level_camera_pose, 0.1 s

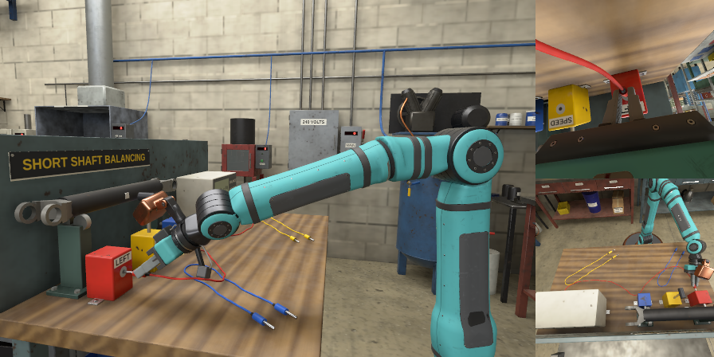R -275 287 680, -77 62 16, -20 0 -98, 12. Base. Camera 351, 0 11 99, 100 -2 0
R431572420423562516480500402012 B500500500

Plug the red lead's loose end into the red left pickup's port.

R426572421423561516480500402000
